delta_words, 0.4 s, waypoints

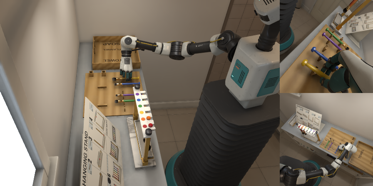R -22 978 1195, -6 100 -1, 12 0 -99, 10, tips 15 33 124, 24 57 125, 7 58 125, -10 40 65, -21 39 59. Base. Camera 1016, 4 68 73, 100 -6 0

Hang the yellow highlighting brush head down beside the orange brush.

R up 10 close 10t501512496i499495498m500494497r500500496l501500495 B500500500
